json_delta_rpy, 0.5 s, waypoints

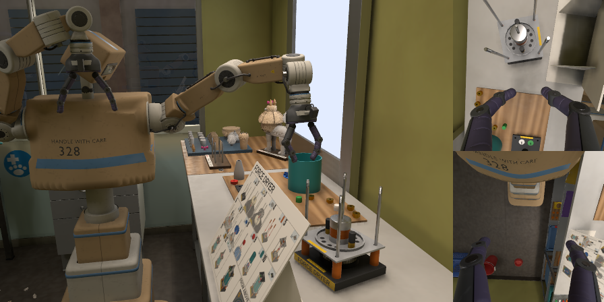R 281 45 425, 0 0 -100, 0 100 0, 126, tips 0 -74 146, 0 74 147. L 409 644 277, 17 3 -98, 16 -99 -1, 42, tips 0 30 146, 0 -29 146. Base. Camera 1417 255 576, -95 16 -26, 17 99 -2

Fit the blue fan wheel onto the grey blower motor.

{"right": {"position": {"x": -0.4, "y": 0.0, "z": 0.0}, "rotation": {"roll": 0.1, "pitch": 0.1, "yaw": -0.1}}, "left": {"position": {"x": -95.8, "y": 28.7, "z": 1.7}, "rotation": {"roll": -1.0, "pitch": 5.4, "yaw": 36.6}, "thumb": {"thumb_x": 0.0, "thumb_y": -0.2, "thumb_z": 0.1}, "index": {"index_x": 0.0, "index_y": 0.0, "index_z": -0.2}}, "base": {"forward": -0.6, "left": -0.1, "turn_left": 0.0}}
